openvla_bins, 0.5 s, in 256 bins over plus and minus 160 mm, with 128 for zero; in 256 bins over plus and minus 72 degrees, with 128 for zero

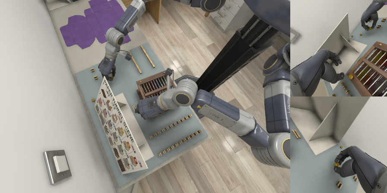R -198 -119 800, 1 34 94, -62 74 -26, 10, tips 15 34 124, 24 60 125, 6 59 125, -10 42 57, -22 42 51. L 10 60 616, -1 36 93, 99 -11 5, 30, tips 14 -24 125, 23 -69 125, 6 -69 125, -10 -40 66, -21 -40 59. Base. Camera 813, -1 -33 -94

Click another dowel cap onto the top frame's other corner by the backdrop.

198 129 58 126 127 129 0 128 128 128 128 128 128 128 128 128 128 129 127 128 128 128 128 128 128 128 128 128 78 128 128 128 128 128 128 128 128 128 128 128 128 128 128 128 128 128 128
